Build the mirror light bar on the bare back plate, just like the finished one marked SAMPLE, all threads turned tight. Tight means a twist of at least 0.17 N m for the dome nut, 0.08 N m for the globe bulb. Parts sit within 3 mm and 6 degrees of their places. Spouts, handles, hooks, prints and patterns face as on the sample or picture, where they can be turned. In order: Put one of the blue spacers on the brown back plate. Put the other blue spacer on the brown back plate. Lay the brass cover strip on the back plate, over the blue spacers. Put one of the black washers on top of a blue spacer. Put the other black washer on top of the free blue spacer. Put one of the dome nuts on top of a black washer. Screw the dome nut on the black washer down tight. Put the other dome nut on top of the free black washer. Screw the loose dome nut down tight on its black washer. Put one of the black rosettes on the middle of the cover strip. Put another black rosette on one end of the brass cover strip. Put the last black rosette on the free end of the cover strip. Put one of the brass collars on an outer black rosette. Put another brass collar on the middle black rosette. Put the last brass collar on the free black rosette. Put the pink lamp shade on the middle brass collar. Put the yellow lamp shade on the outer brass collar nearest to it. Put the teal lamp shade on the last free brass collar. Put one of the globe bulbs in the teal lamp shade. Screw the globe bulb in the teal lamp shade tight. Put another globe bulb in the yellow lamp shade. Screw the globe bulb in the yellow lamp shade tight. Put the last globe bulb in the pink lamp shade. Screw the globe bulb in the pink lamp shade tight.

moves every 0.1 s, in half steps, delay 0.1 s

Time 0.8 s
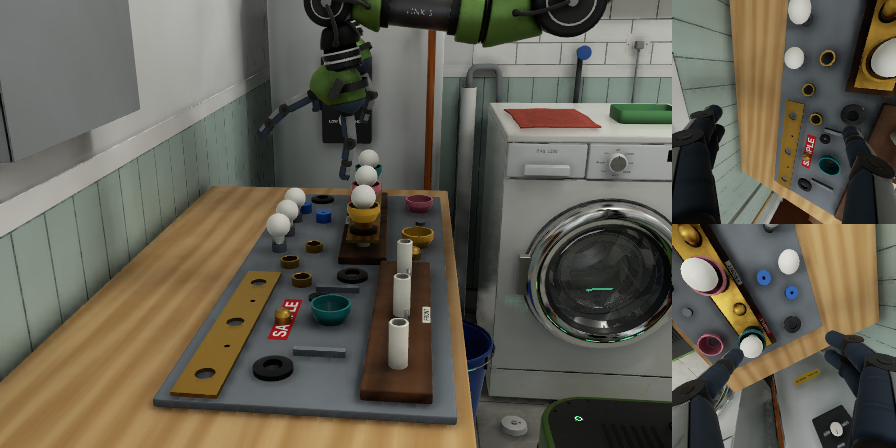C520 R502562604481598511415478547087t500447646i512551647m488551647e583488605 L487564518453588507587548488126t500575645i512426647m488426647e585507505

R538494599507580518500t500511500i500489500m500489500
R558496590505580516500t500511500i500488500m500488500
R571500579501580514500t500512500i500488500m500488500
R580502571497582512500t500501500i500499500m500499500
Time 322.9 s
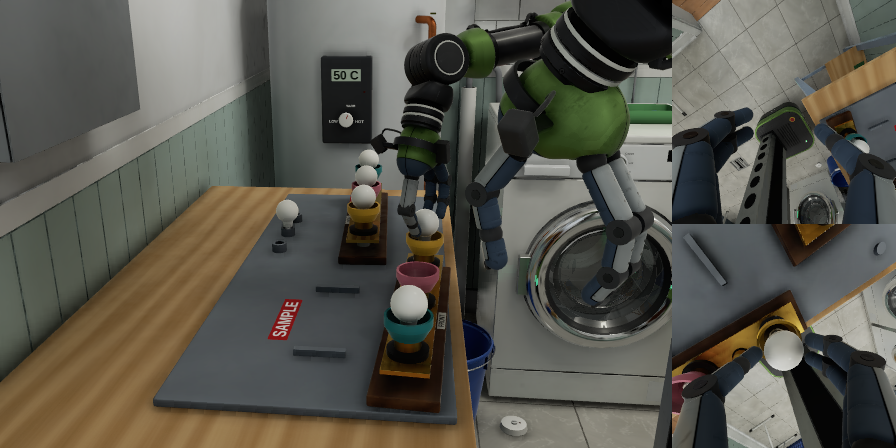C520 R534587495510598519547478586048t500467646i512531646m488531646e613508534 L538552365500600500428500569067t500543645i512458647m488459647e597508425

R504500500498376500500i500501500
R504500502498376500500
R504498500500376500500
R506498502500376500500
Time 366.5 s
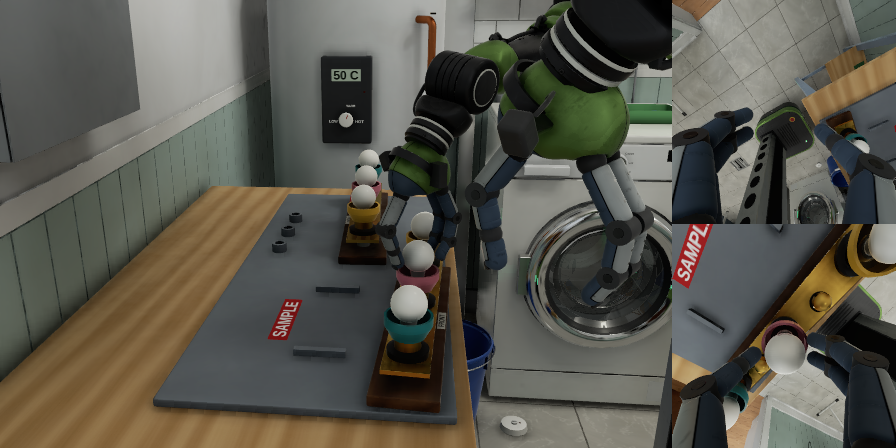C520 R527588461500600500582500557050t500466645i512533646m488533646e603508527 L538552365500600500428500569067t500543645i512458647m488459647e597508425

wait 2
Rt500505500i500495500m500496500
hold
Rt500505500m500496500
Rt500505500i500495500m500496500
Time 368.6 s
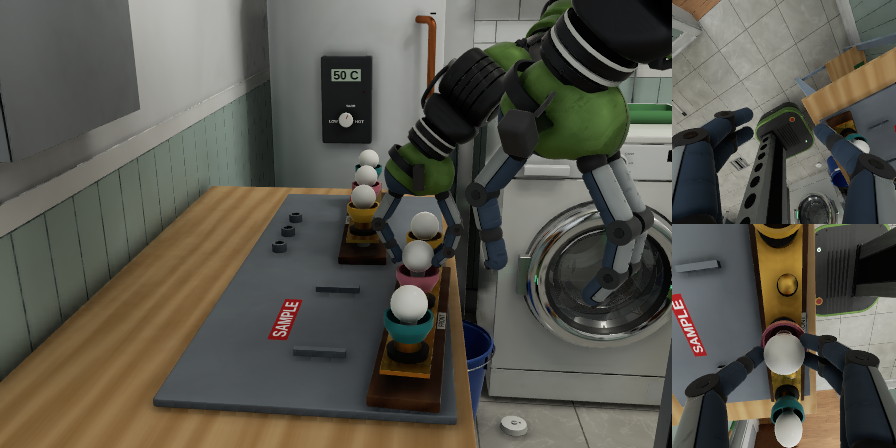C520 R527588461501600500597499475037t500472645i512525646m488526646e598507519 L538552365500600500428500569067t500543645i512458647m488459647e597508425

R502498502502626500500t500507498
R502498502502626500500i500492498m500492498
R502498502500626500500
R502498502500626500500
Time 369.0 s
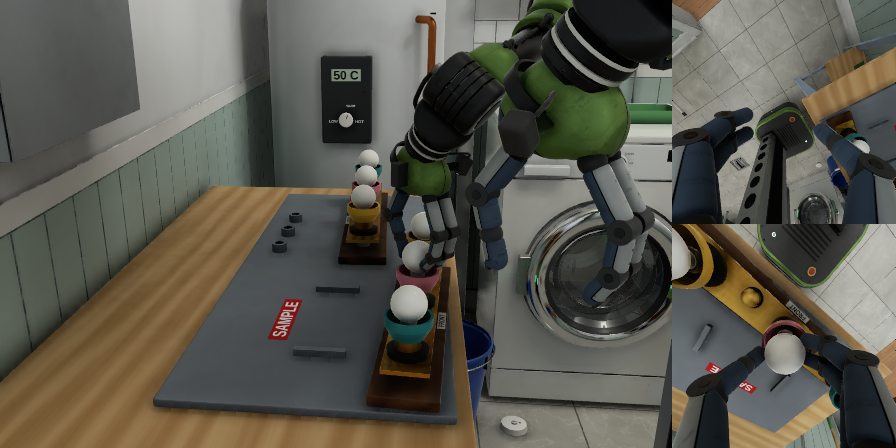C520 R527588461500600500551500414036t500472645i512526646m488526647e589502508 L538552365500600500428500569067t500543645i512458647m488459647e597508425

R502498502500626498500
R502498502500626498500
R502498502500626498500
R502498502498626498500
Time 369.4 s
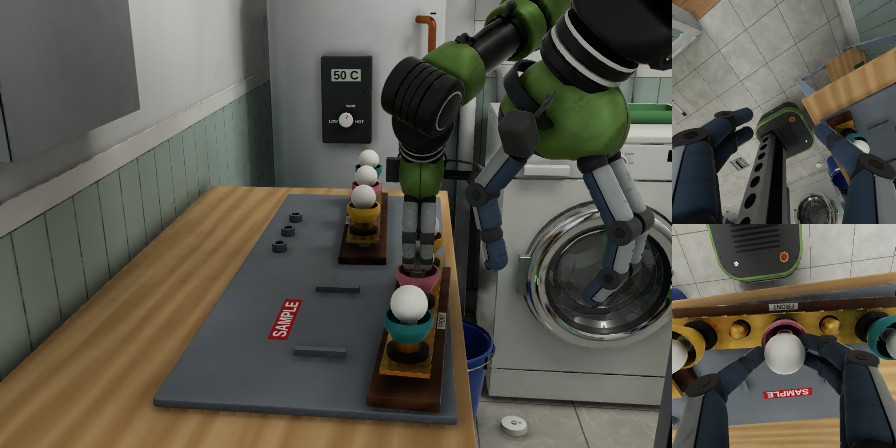C520 R527588461499600500475500403036t500472645i512525646m488526646e578496500 L538552365500600500428500569067t500543645i512458647m488459647e597508425

R502498502498626500500
R502498502498628500500
R502498502498628500500
R502498502498628500500
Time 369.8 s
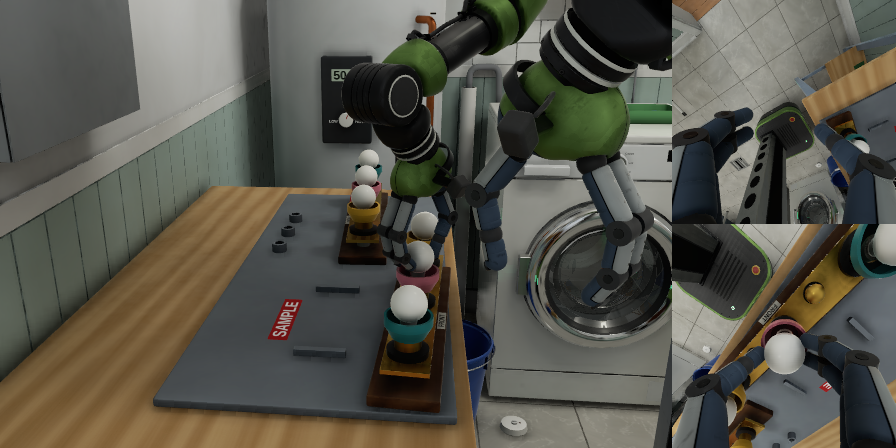C520 R527588461499600501414500449036t500472645i512525646m488526646e573494502 L538552365500600500428500569067t500543645i512458647m488459647e597508425

R502498502498628500500
R502498500496628500500
R502498500496628500500
R502498500496628500500
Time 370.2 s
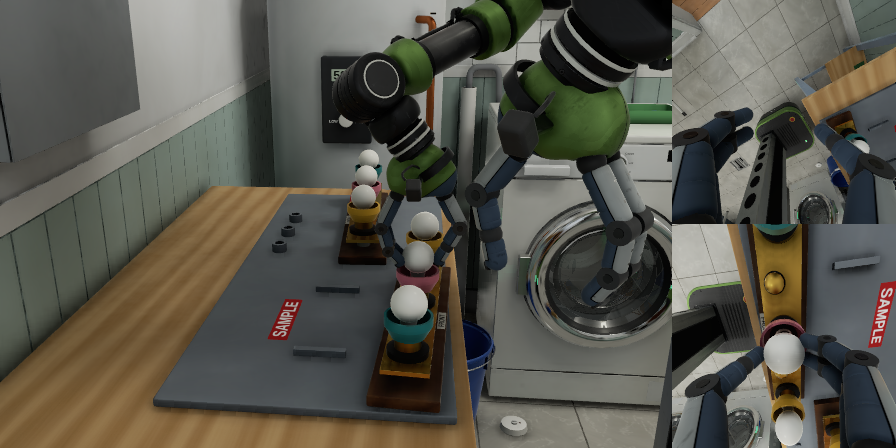C520 R527588461500600502403499526036t500472645i512525646m488525646e576499510 L538552365500600500428500569067t500543645i512458647m488459647e597508425

R502498500496628502500
R502498500498628502500
R502498500498628502500
R502498500498626502500
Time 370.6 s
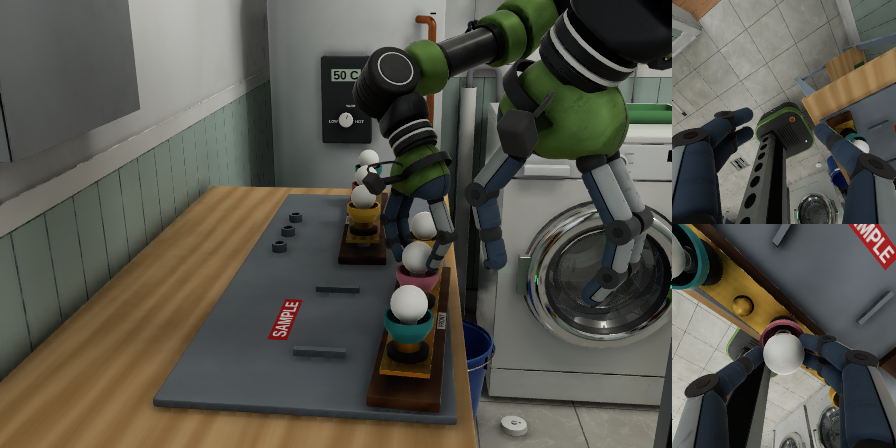C520 R527588461501600502450499587036t500471645i512524646m488525646e587504519 L538552365500600500428500569067t500543645i512458647m488459647e597508425

R502498500498624504500
R502498500498622504500
R502496500498616504500
R500496500496604504500i500494499
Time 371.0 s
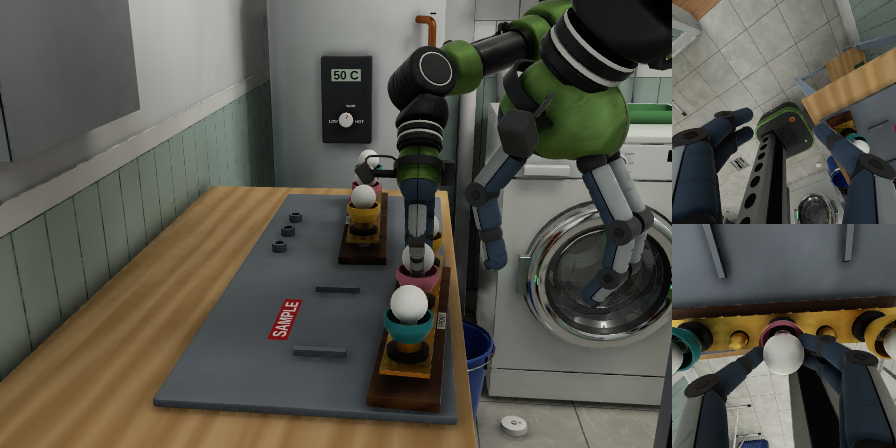C520 R527589461502600502525497597036t500471645i512524646m488525646e598507524 L538552365500600500428500569067t500543645i512458647m488459647e597508425

R500496498496572506500
hold
R500496498498512504500
hold
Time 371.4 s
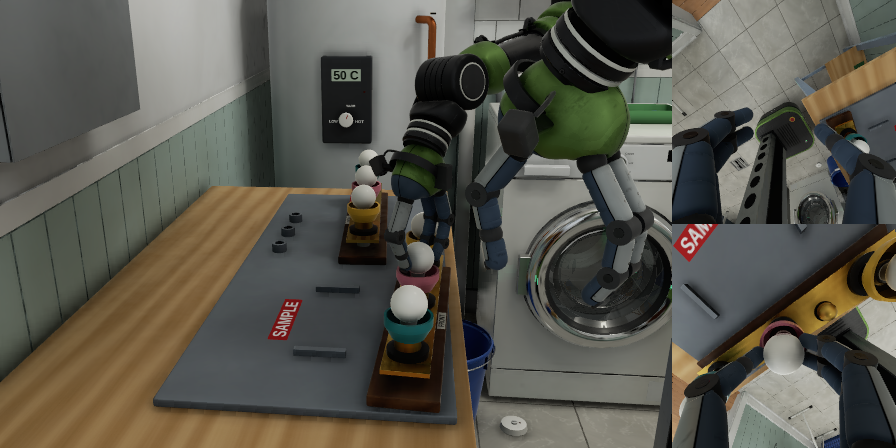C520 R527589461500600500568500574036t500471645i512524646m488525646e603508527 L538552365500600500428500569067t500543645i512458647m488459647e597508425

hold
R500496500500500500500t500506499i500495499m500494499
Rt500503500i500498500m500498500
Rt500499500i500501500m500501500
R502498500500494500500t500498500i500502500m500501500
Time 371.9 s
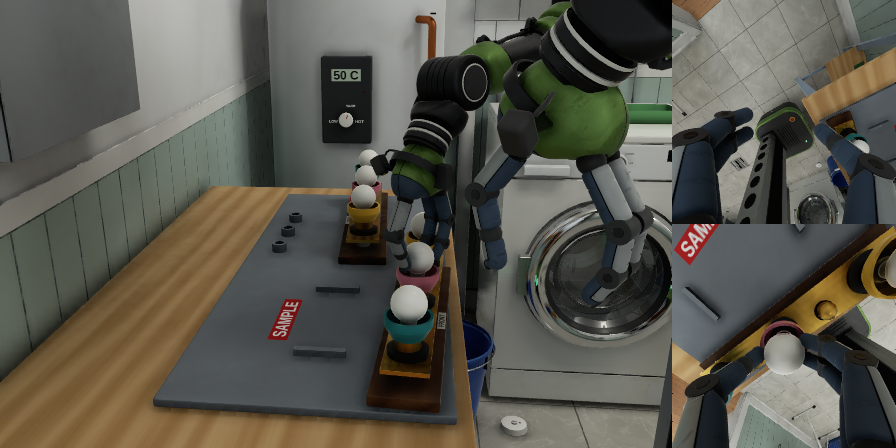C520 R527589461500600500568500573037t500472645i512525647m488526647e603508526 L538552365500600500428500569067t500543645i512458647m488459647e597508425

R502498500500472500500t500496500i500503500m500502500
R504498502500442500500t500496500i500503500m500503500
R504498502500416500500i500506499m500506499
R502500502500398500500
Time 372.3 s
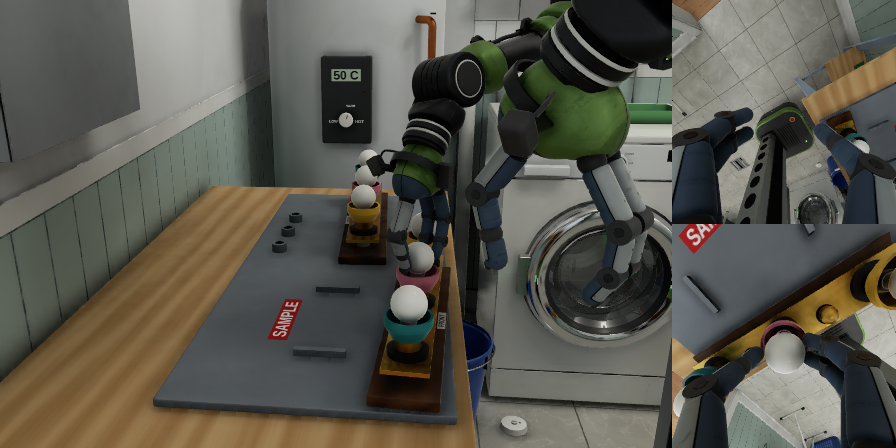C520 R527588461500600501556499583043t500468645i512528647m488528647e602508526 L538552365500600500428500569067t500543645i512458647m488459647e597508425

R502500500498386500500i500503500m500503500
R502498500498378500500t500499500
R502498500498372500500
R502498500498370500500
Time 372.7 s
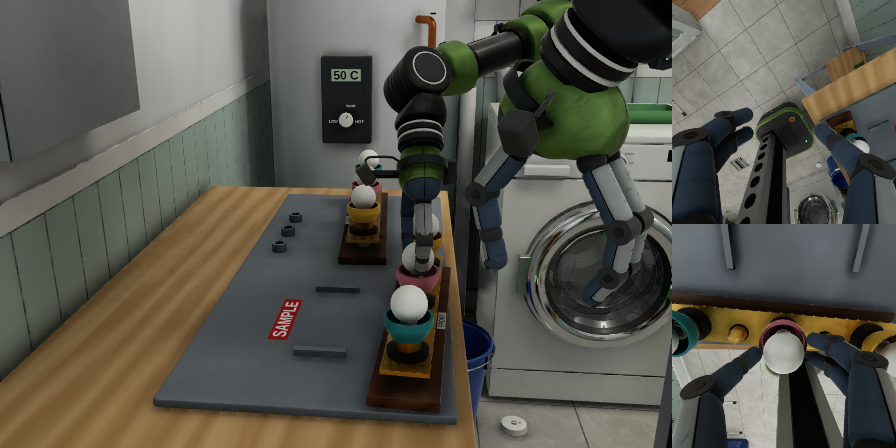C520 R527589461500600501492499600049t500467645i512533647m488533646e595507523 L538552365500600500428500569067t500543645i512458647m488459647e597508425

R502498500500370498500
R502498502500372498500
R502496502500372498500
R504498502500372498500
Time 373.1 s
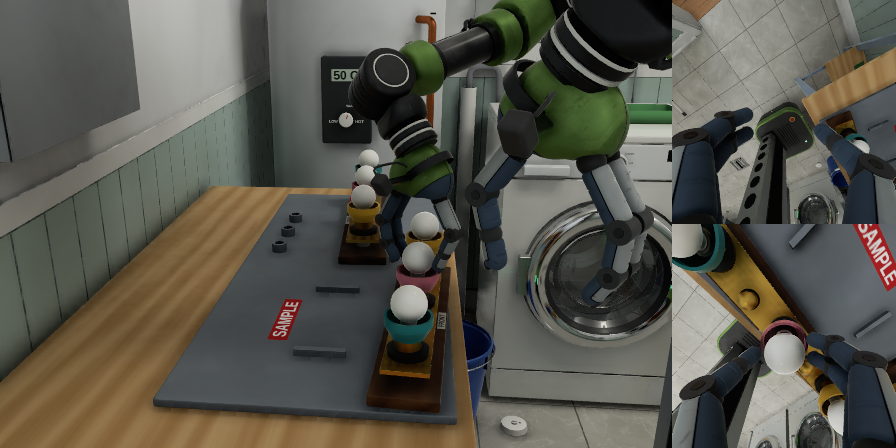C520 R527589461499600500422499562050t500466645i512533647m488533647e582502515 L538552365500600500428500569067t500543645i512458647m488459647e597508425

R504498502500370500500
R504498502502370500500
R502496502502372500500
R502496502502372498500
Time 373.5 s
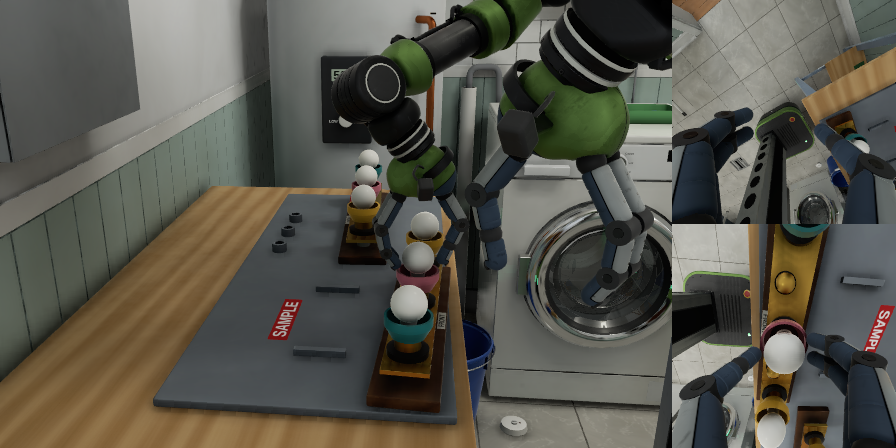C520 R527589461499600500401499486050t500466645i512533647m488533647e573496506 L538552365500600500428500569067t500543645i512458647m488459647e597508425

R502498502500372498500
R502498502500372500500
R502498502500372500500
R502498502502370500500
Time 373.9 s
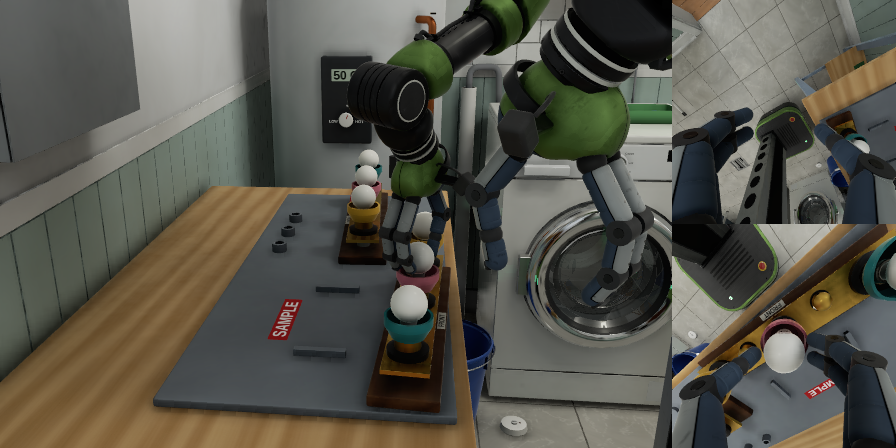C520 R527588461500600499441500419050t500466645i512533647m488533647e574494500 L538552365500600500428500569067t500543645i512458647m488459647e597508425

R502498502502370500500
R502498502500372502500
R502500502500372502500
R502500502500372502500
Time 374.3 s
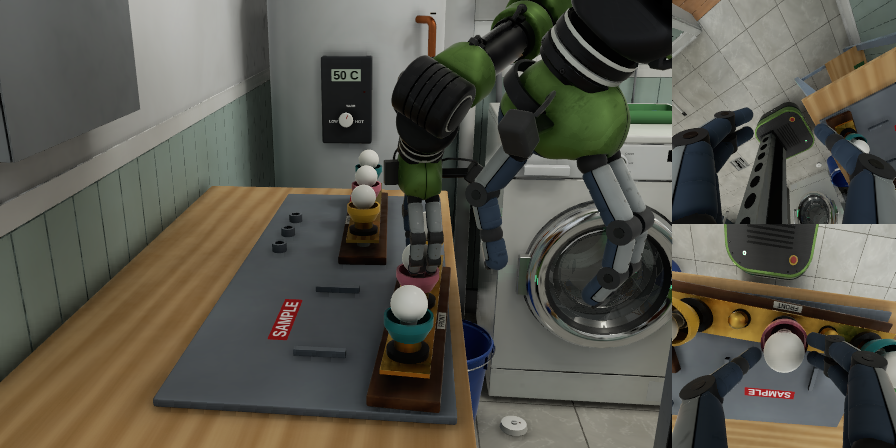C520 R527588461501600500518500402050t500466645i512533647m488533647e583499503 L538552365500600500428500569067t500543645i512458647m488459647e597508425

R502498502500370500500
R502498502500372500500
R502498502500380502500
R502500502500392502500
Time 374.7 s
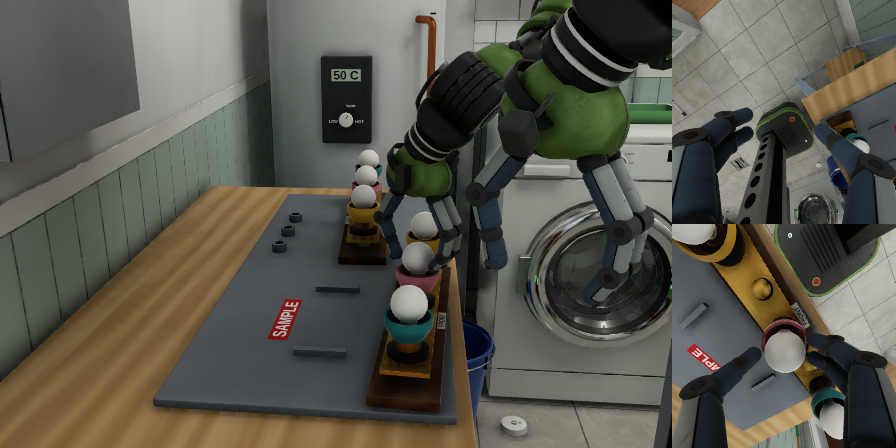C520 R526588461501600500584499446050t500466645i512533647m488533647e594505514 L538552365500600500428500569067t500543645i512458647m488459647e597508425

R502498502498424502500
R502498502498460502500
hold
hold
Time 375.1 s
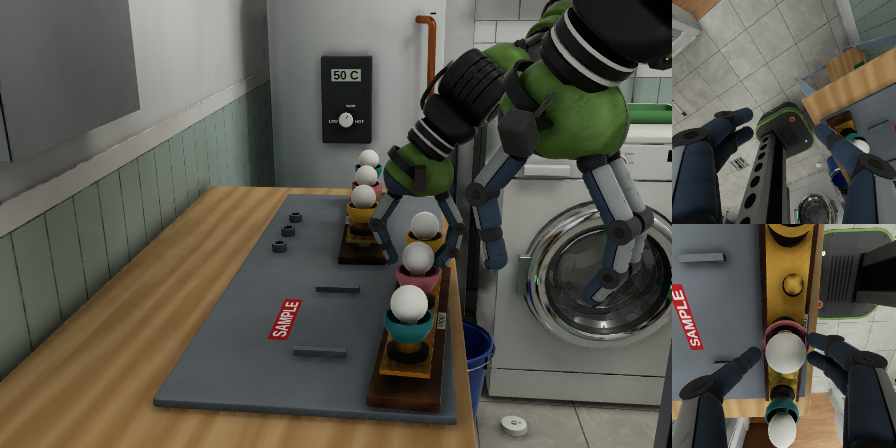C520 R526588461500600500600500494050t500466645i512533647m488533647e600507521 L538552365500600500428500569067t500543645i512458647m488459647e597508425

hold
Rt500504501i500495500m500495500
hold
Rt500505500i500495500m500495500
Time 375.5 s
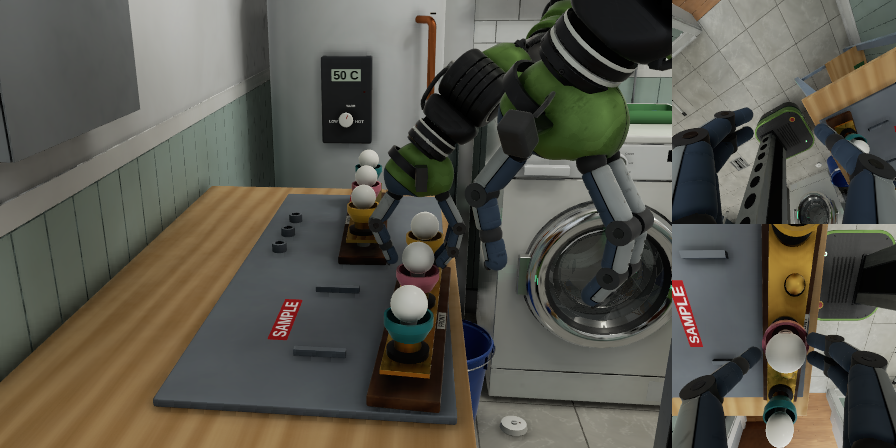C520 R526588461500600500600500496048t500467645i512532647m488532647e600507521 L538552365500600500428500569067t500543645i512458647m488459647e597508425

Rt500505500i500495500m500495500
Rt500506500i500495500m500495500
Rt500505500i500499500m500500499
Rt500503499i500497499m500498499
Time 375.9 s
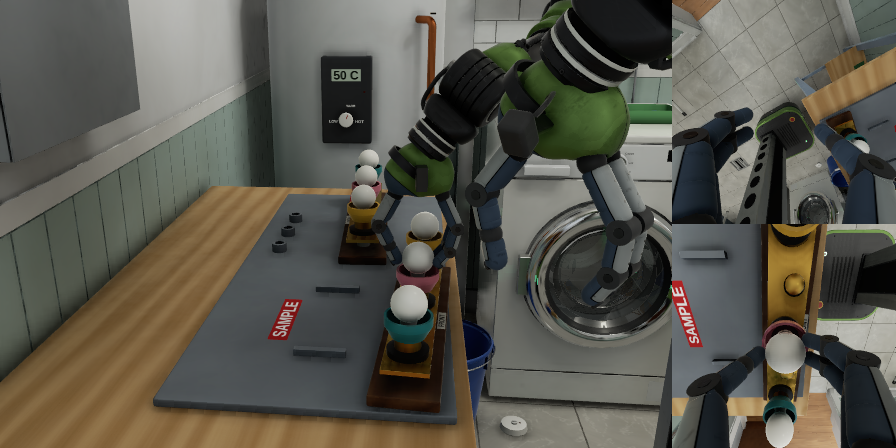C520 R526588461500600500600500495038t500472646i512527647m488528647e600507521 L538552365500600500428500569067t500543645i512458647m488459647e597508425

Rt500506498i500495499m500495499
Rt500508497i500492498m500492499
hold
R502498500500508500500t500508498i500492498m500492498
R504498500500534500500
R504498500500566500500
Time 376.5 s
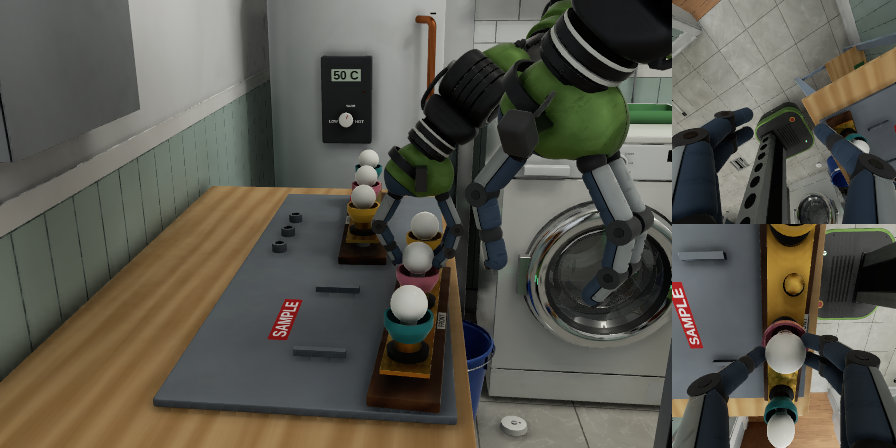C520 R526588461500600500600500492037t500473645i512527647m488527646e600507521 L538552365500600500428500569067t500543645i512458647m488459647e597508425

R504498500500596500500
R504498502500616500500
R504498500500626500500
R504498500502630500500
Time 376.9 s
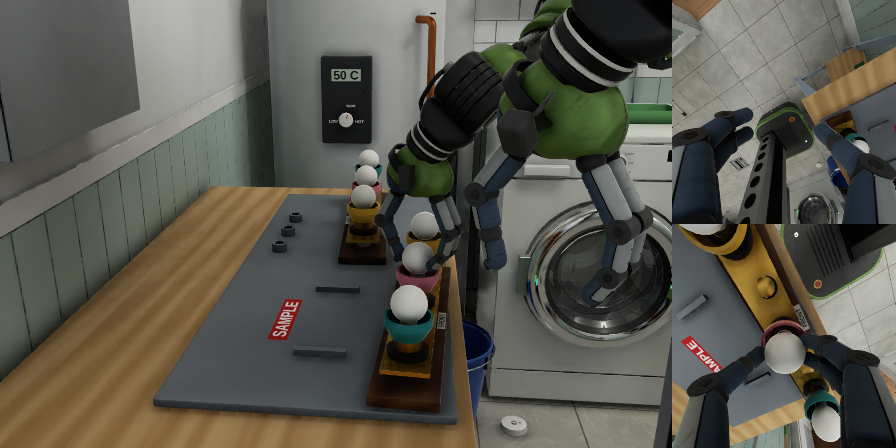C520 R527589461500600499578499437037t500473645i512526647m488526646e595505514 L538552365500600500428500569067t500543645i512458647m488459647e597508425

R504498500502630500500
R504498502502630498500
R504498502500630498500
R504498500500630498500
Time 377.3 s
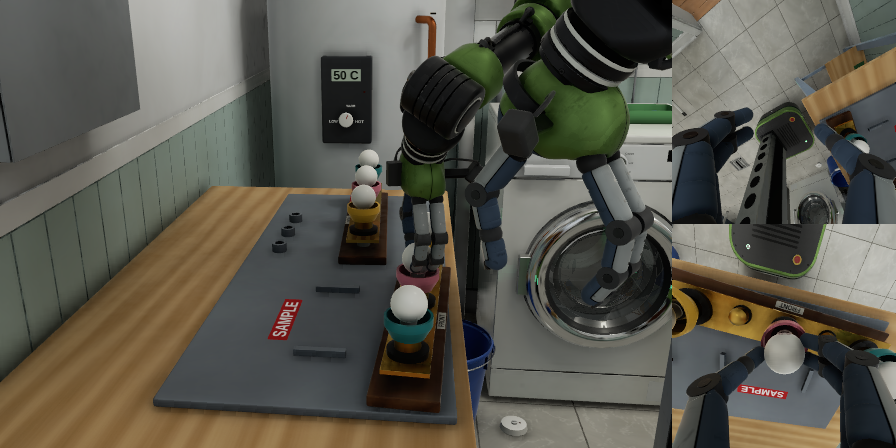C520 R527589461500600500508500400036t500472645i512525646m488526646e584500503 L538552365500600500428500569067t500543645i512458647m488459647e597508425

R504498500500628498500
R504498500500628498500
R504498500500628498500
R504498500500630500500
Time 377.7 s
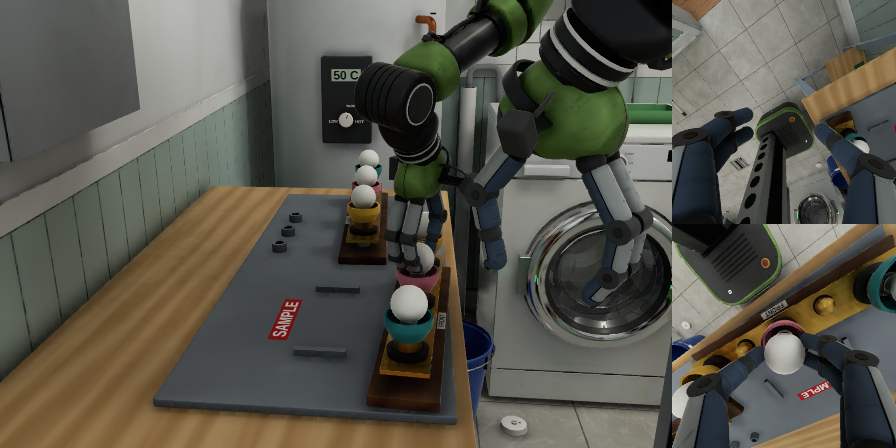C520 R527589461500600500433500425036t500472645i512525646m488526646e574494499 L538552365500600500428500569067t500543645i512458647m488459647e597508425

R504498500500630500500
R504498500498628500500
R502498500498628500500
R502498500498628500500
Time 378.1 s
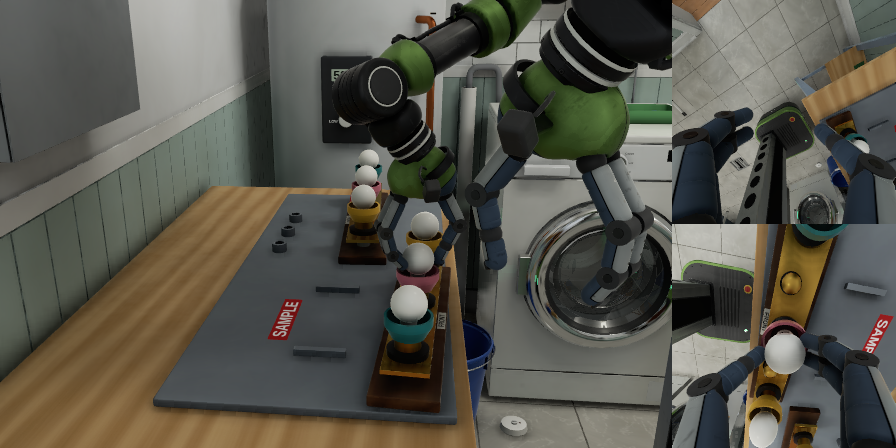C520 R527589461500600500400500497036t500473645i512526646m488526646e573496505 L538552365500600500428500569067t500543645i512458647m488459647e597508425

R502498500500630500500
R502498500498630500500
R502498500498628500500
R502498500498628500500
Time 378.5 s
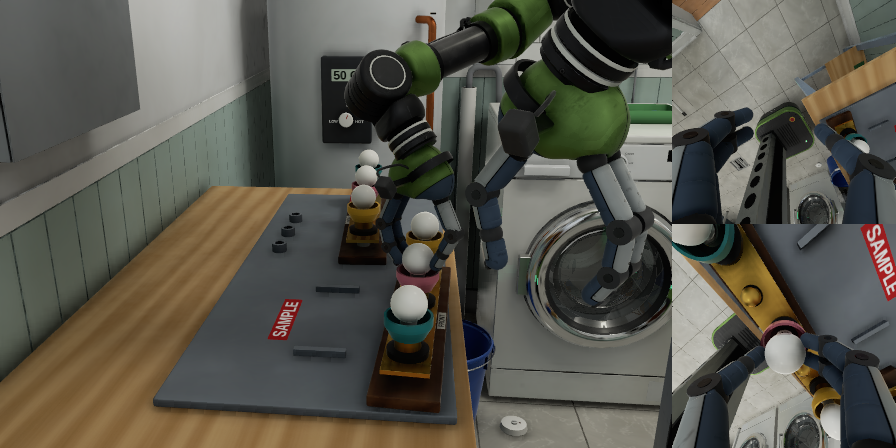C520 R527589461500600501429500571036t500473645i512526647m488526646e582502515 L538552365500600500428500569067t500543645i512458647m488459647e597508425

R502498500500628500500
R502498500500628502500
R504498502500622502500
R504498502500616502500
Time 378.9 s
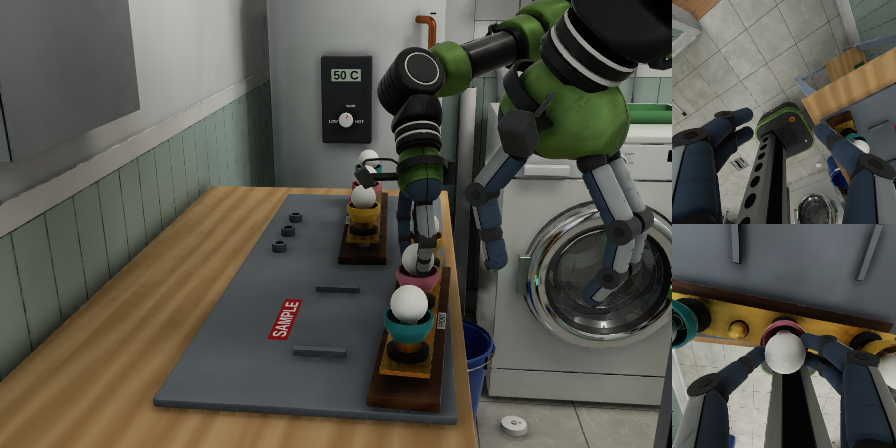C520 R527589461501600501502499600036t500473645i512526647m488527646e594506522 L538552365500600500428500569067t500543645i512458647m488459647e597508425

R502498502500606502500
R502498500500596502500
R500498500498568504500
R502496500498536502500
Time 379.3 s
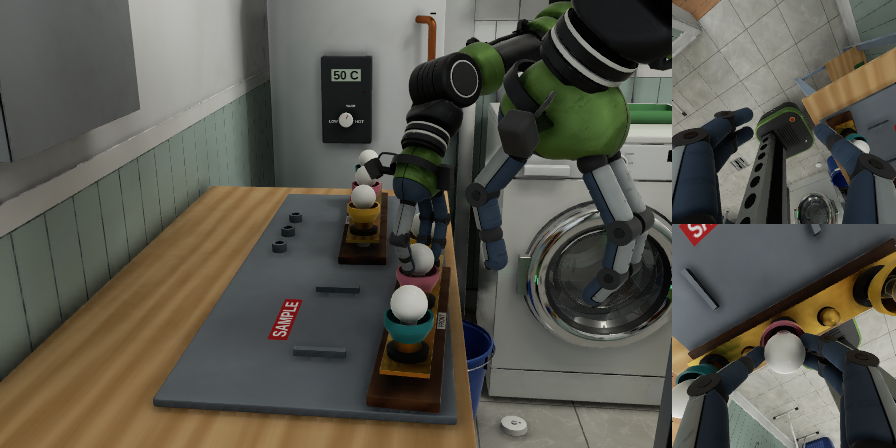C520 R527589461501600500561499579036t500473645i512526647m488526646e602508526 L538552365500600500428500569067t500543645i512458647m488459647e597508425

R502496500
hold
hold
hold
hold
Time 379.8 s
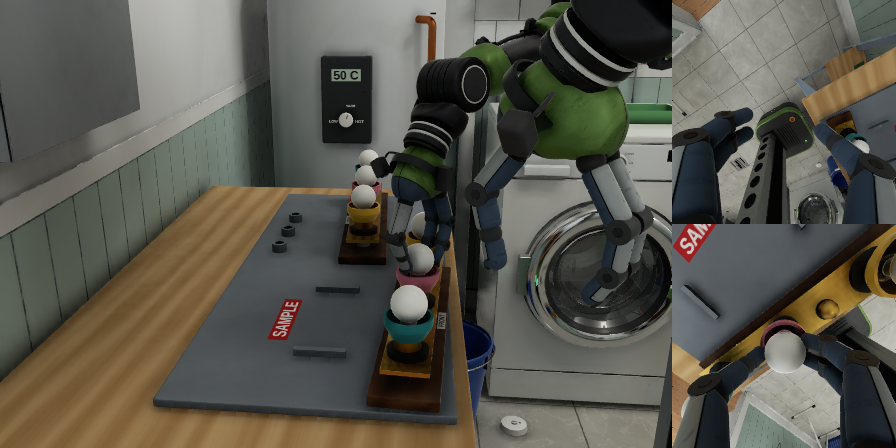C520 R527589461500600500568500573036t500473645i512526647m488526646e603508526 L538552365500600500428500569067t500543645i512458647m488459647e597508425

hold
R502494502
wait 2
Ri500494499m500495500
Rt500503499i500498499m500498499
Rt500499500i500501500m500501500
R502492500t500498500i500502500m500502500
R502478502t500497500i500503500m500503500
R504460504t500496500i500503500m500503500
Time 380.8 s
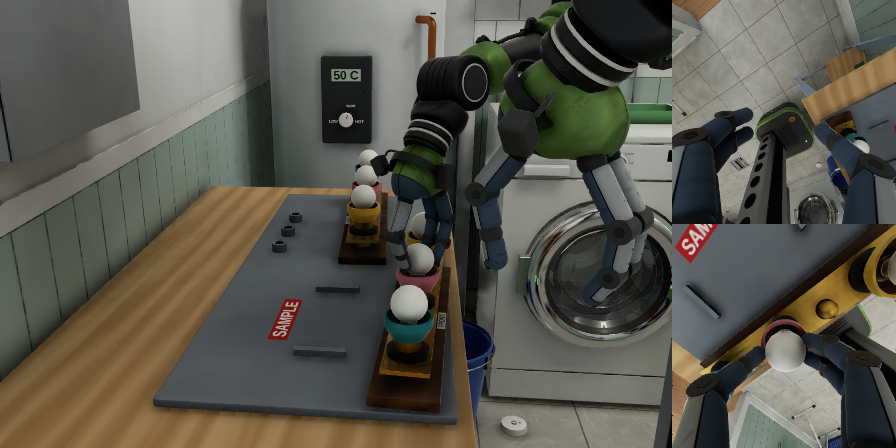C520 R527588461500600500568500573040t500471645i512529647m488528647e603508526 L538552365500600500428500569067t500543645i512458647m488459647e597508425

R513438513t500495500i500504500m500504500
R526424526
R538418537
R543424543
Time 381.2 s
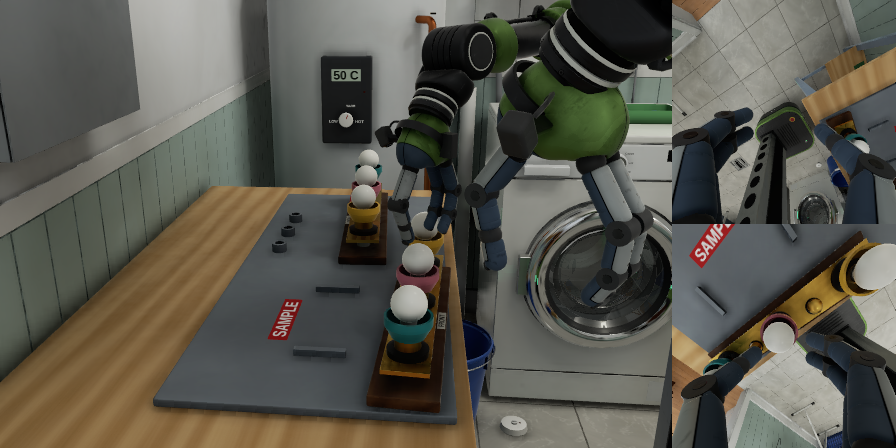C520 R529577463500600500568500573048t500467645i512532647m488532647e606508530 L538553365500600500428500569067t500543645i512458647m488459647e597508425

R538440537m500501500
R528456528
R517476515
hold
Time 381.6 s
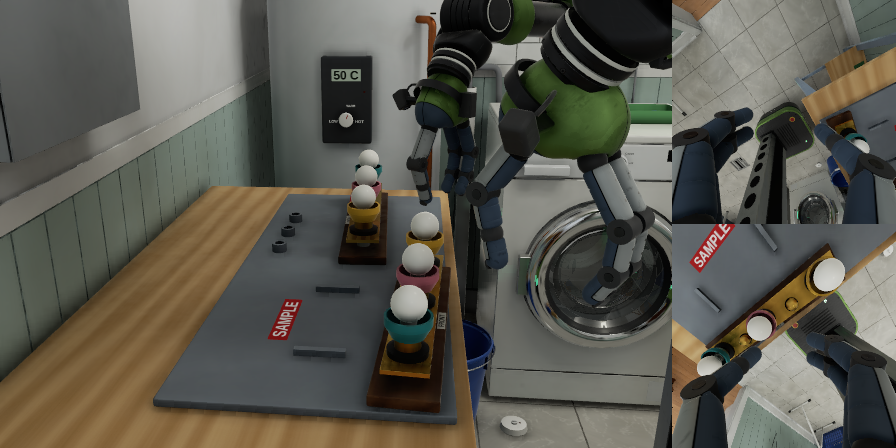C520 R535566469500600499568501573049t500466645i512533647m488532647e614508536 L539552365500600500428500569067t500543645i512458647m488459647e597508425

hold
hold
hold
hold
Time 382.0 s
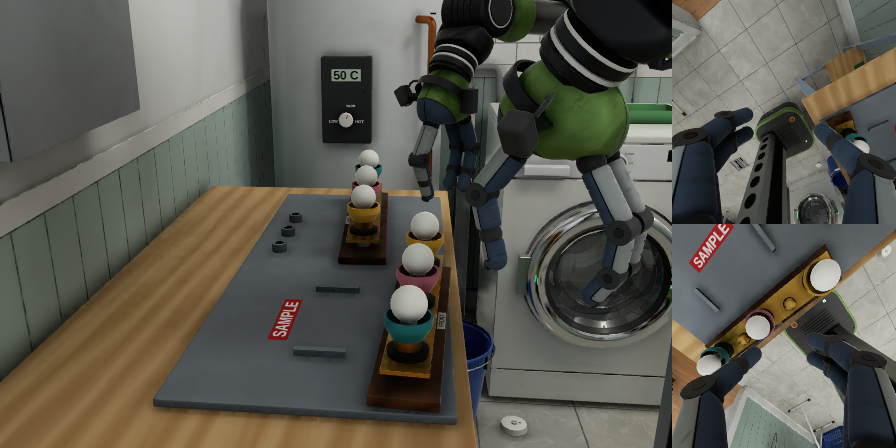C520 R536566469500600500568500573049t500466645i512533647m488533647e615508537 L538552365500600500428500569067t500543645i512458647m488459647e597508425

hold
R502500502
hold
hold
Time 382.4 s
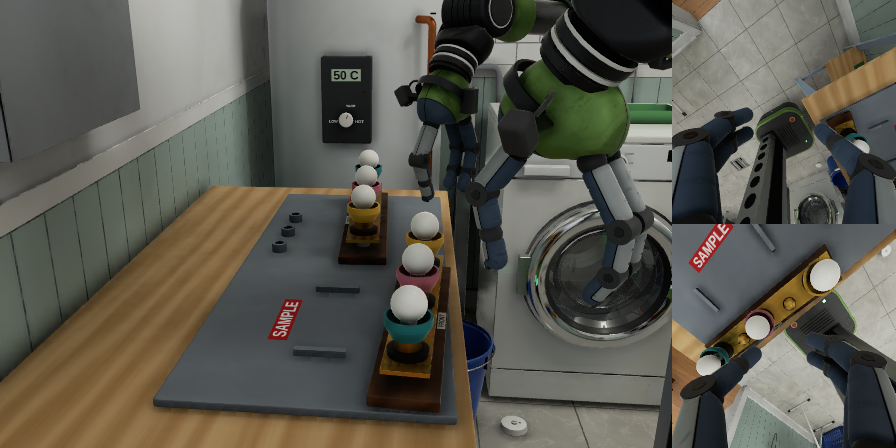C520 R536566470500600500568500573049t500466645i512533647m488533647e615508537 L538552365500600500428500569067t500543645i512458647m488459647e597508425

hold
hold
hold
hold
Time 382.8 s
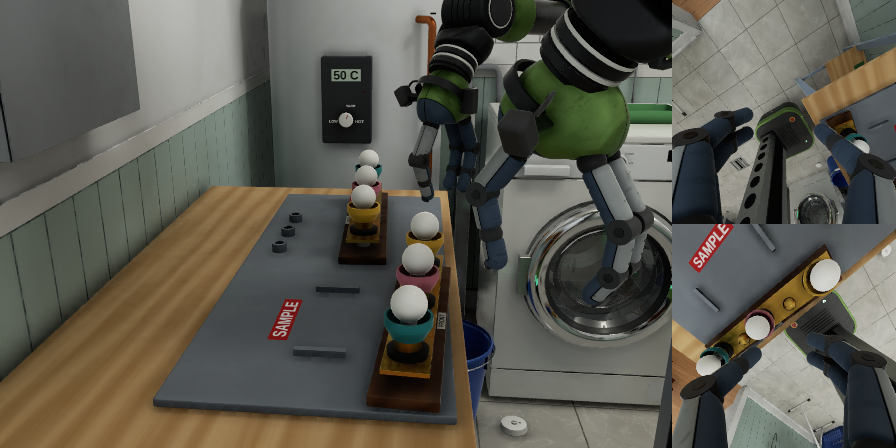C520 R536566470500600500568500573049t500466645i512533647m488533647e615508537 L538552365500600500428500569067t500543645i512458647m488459647e597508425

done
